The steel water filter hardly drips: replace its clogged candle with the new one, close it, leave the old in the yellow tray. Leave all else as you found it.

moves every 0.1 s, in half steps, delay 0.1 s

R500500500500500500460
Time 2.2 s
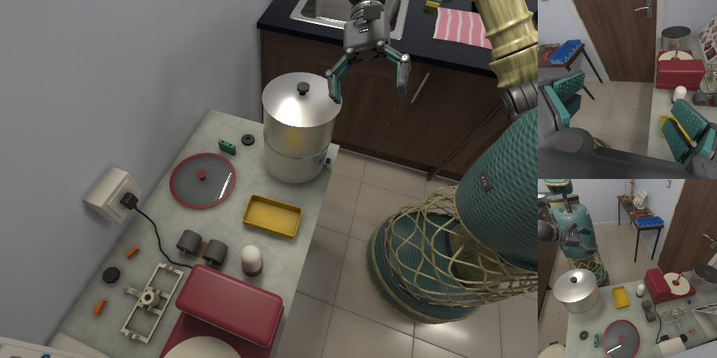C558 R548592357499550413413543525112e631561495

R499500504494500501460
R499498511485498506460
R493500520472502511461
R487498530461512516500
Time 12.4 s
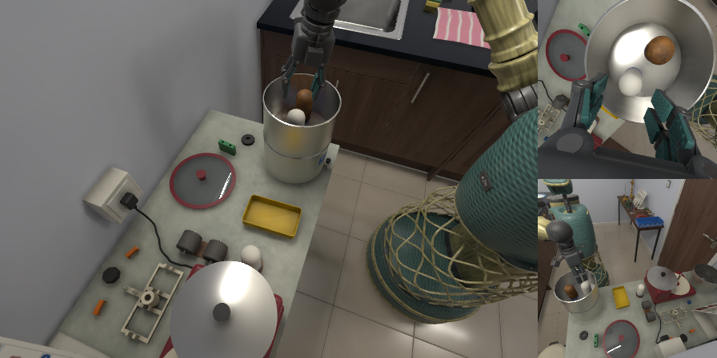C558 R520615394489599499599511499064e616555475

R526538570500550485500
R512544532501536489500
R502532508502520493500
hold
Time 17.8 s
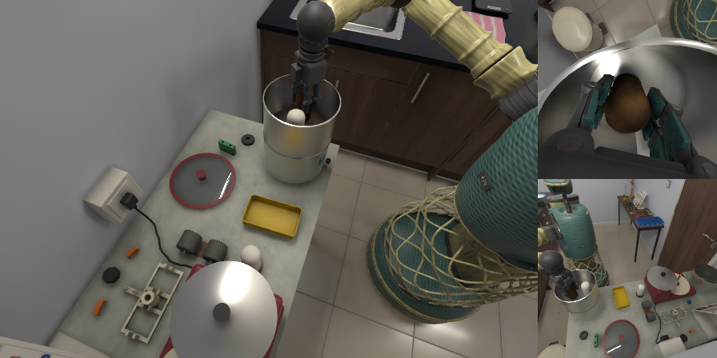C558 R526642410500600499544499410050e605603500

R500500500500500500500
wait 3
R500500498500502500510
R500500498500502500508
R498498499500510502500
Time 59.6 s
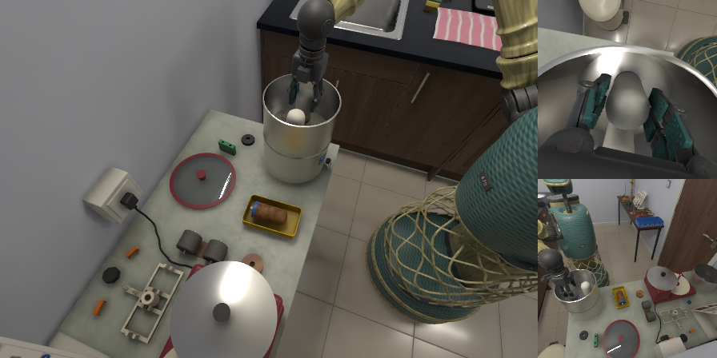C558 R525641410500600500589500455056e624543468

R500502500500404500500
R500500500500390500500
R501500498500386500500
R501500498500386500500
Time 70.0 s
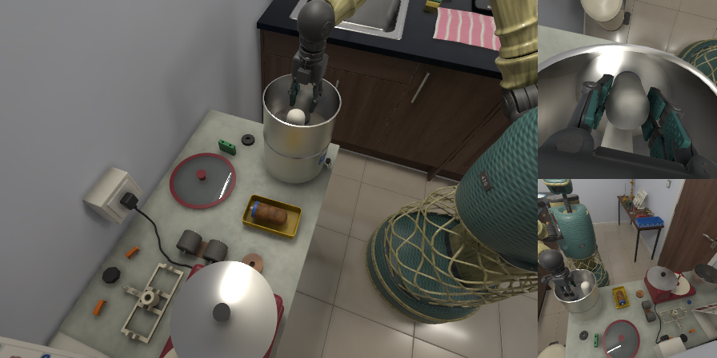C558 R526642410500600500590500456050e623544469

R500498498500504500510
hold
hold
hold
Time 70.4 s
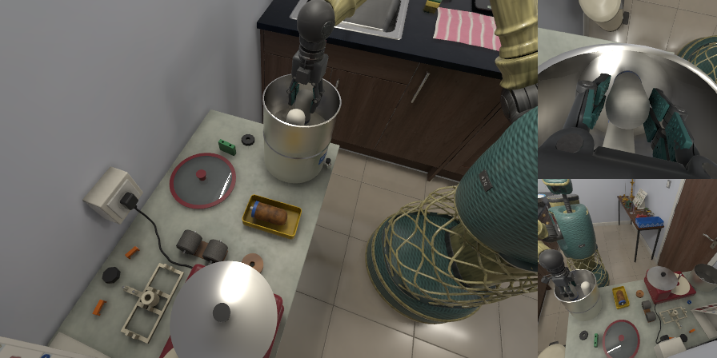C558 R525642410500600500589500454060e623544469

hold
R500484500
R500460500500498500504
R502428500500492502500
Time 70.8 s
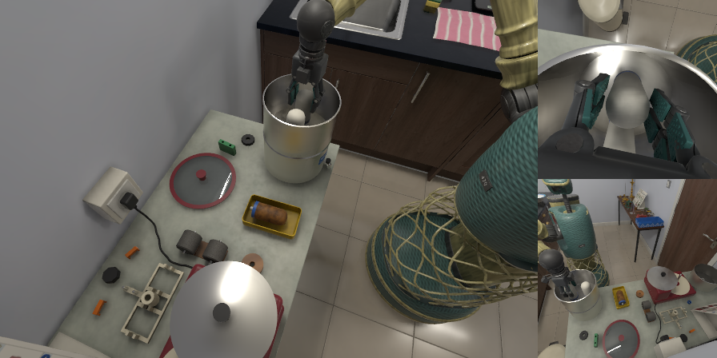C558 R525641410500600500589500453060e623544469

R501400498501486504500
R495394481500468508500
R483410451501446514500
R472444421504436517500
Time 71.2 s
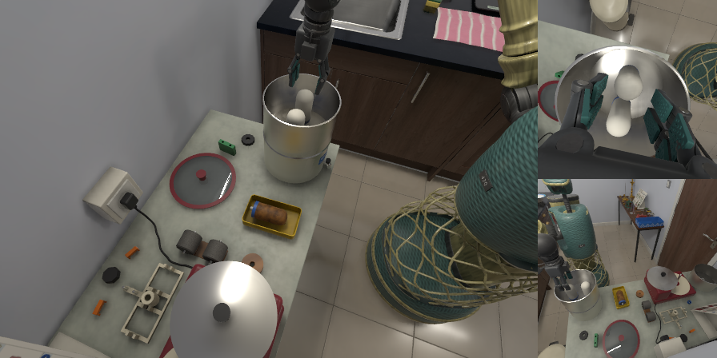C558 R525622408496600500594503465064e629540469

R463476396504438517500
R460496384504440517500
R460500382504442517500
R462502382504442517500
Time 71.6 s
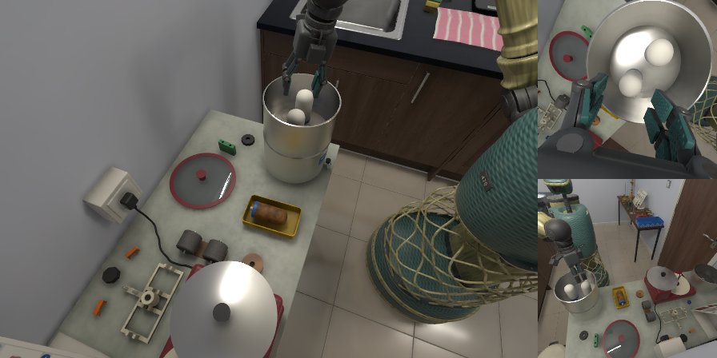C558 R518614388484599499598516510064e622540462

R463504379507442519500
R463510379507442519500
R463514379507442521500
R464516381507442521500
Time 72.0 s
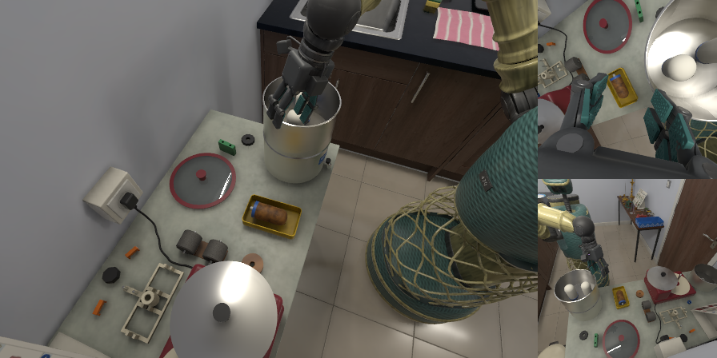C558 R510615363473596495582525551064e611543450

R468518380510442522500
R470522380510444522500
R470526382512444522500
R470528382512444524500
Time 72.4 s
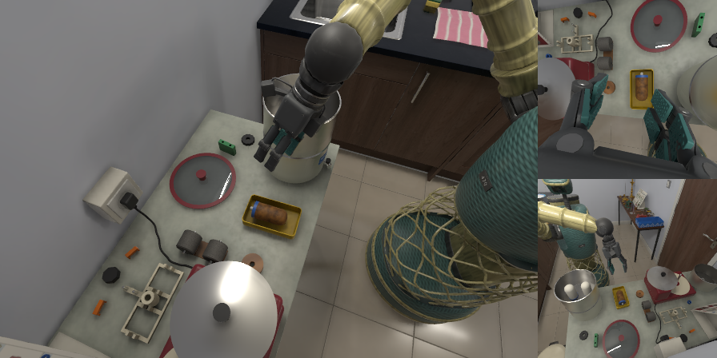C558 R503618338463592488550530581064e601548437

R470530382512446524500
R472528381513446526500
R472528379513446526500
R470530382513448526500
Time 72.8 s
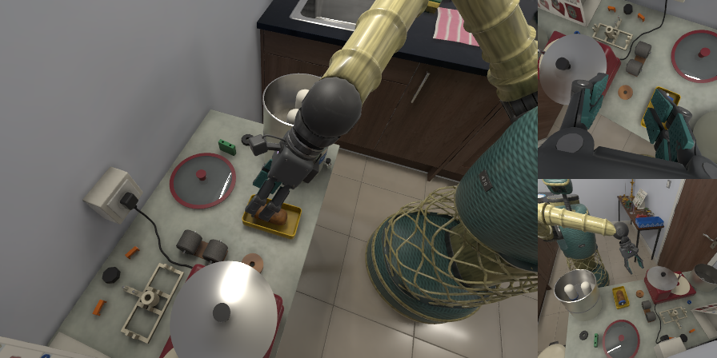C558 R497624313454587481508526596064e591555422

R472530381513448528500
R472528381514448530500
R472528381514450530500
R476526397513458526500
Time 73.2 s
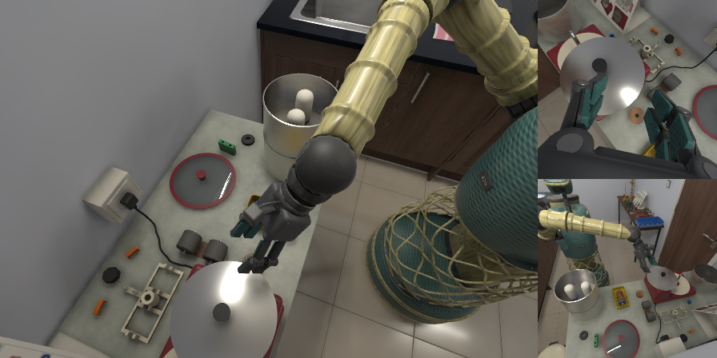C558 R490629288448580471468513594064e583564407

R483520424509468520500
R491510457503480514500
R496504483
hold
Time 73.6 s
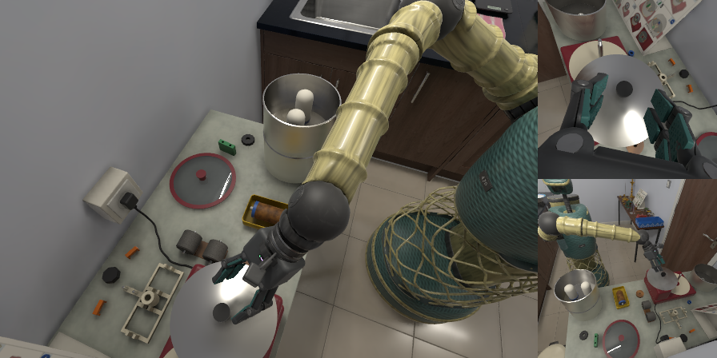C558 R486633272445575463445500584064e579572396

hold
R498502499
R483516490
R467534477
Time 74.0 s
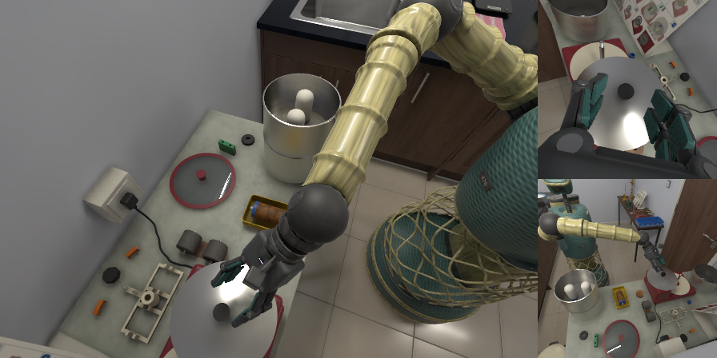C558 R486633271444574463444500583064e579572395

R455556468
R454562466
R467550477502498501500
R484532487503498503460
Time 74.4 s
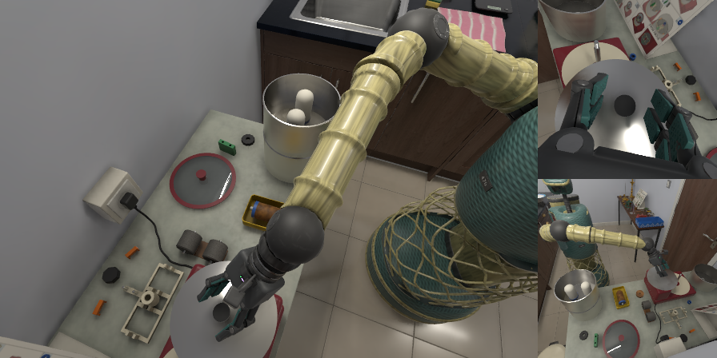C558 R477644265445575463444501583064e575583387

R495512497500500502460
R500504500498502500460
R500500500498502499460
R502500500500500500468
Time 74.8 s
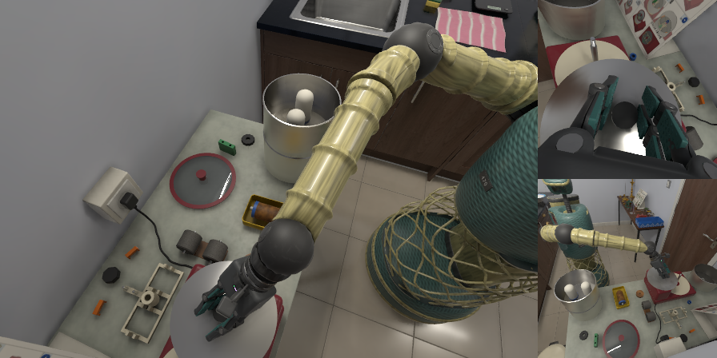C558 R475648264444574463444500583032e574586384

R500500500500500500500
R500500500
hold
hold
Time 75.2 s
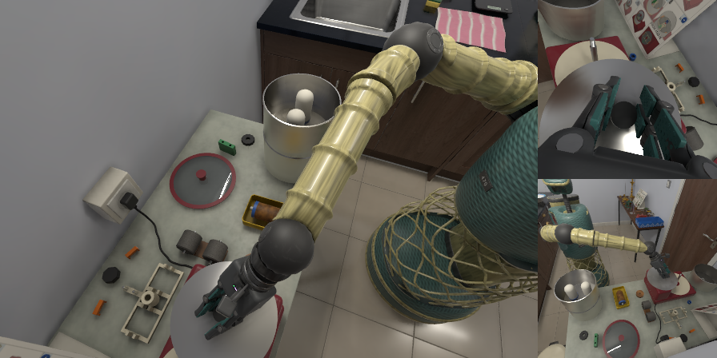C558 R475648264444574463444500583032e574586384

R502484500
R503462505500502500500
R509428529500508500500e519450518
R518406555500512500500e529428540
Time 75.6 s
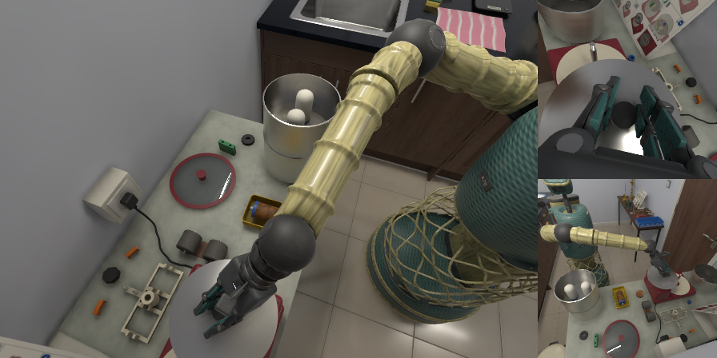C558 R475643265444574464445500584032e574585385

R528412586500512500500e532420570
R535440607500512498500
R536458619500514498500
R539460620501514498500
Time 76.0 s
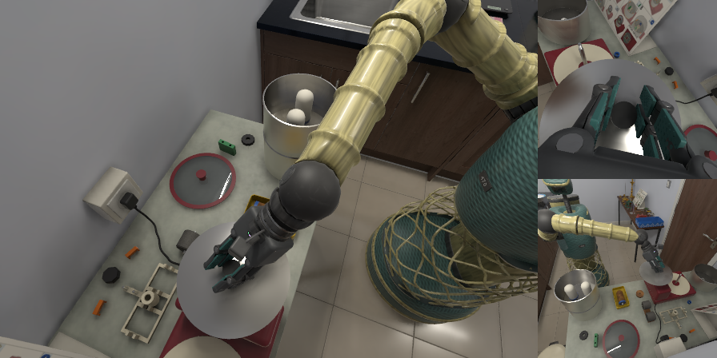C558 R482627284440574468454500589032e581569399

R541460622502514500500
R539460622502512500500
R539462620501512498500
R539462620500514498500
